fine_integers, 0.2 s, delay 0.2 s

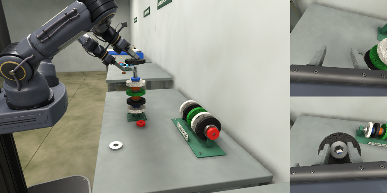R 540 9 357, 76 5 -65, 6 -100 0, 42. L 506 199 266, 76 -1 -64, -1 -100 0, 59. Base. Camera 247 -937 467, 33 89 -32, 94 -35 0
53964,852,35672,-28231,-886,-13097,4197,50616,19920,26620,28464,-96,13223,5892,0,0,0

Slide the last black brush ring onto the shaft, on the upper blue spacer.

53930,754,33042,-28233,-886,-13105,3209,50638,19939,26602,28465,-97,13222,5836,2,1,2
